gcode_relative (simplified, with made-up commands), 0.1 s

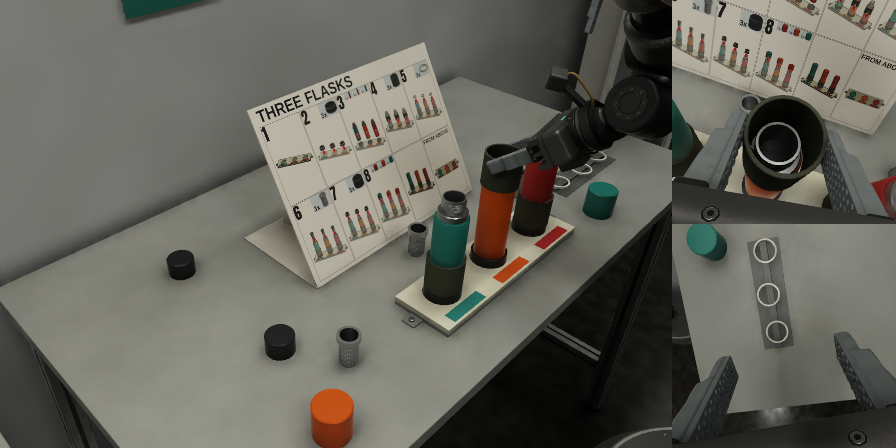R 437 -378 273, 8 25 -96, 96 -29 0, 74. L 530 73 209, 78 -17 -61, -21 -98 -1, 56. Base. Camera 413 944 687, 34 -74 -58, -91 -42 0

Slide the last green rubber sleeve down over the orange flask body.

T2 G91 G1 X-0.2 Y-0.3 Z-6.5 A0.0 B0.0 C0.0 S49.9
